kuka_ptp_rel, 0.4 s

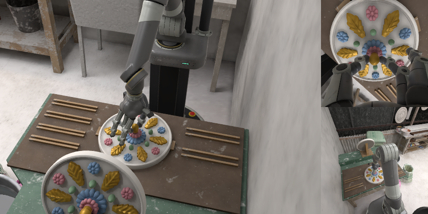R joints 1 26 -9 117 -4 44 12, 527 -75 867, 0 0 -100, 78 -62 0, 24, tips 0 -25 176, 30 95 176, 0 22 178, -30 95 176. Torso joints 713. Camera 1484 138 1959, -70 -8 -70, -16 99 4

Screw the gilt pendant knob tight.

PTP_REL {A1 -9.72, A2 1.38, A3 -11.37, A4 -0.21, A5 8.06, A6 1.47, A7 39.85}
GRIP(8.9)
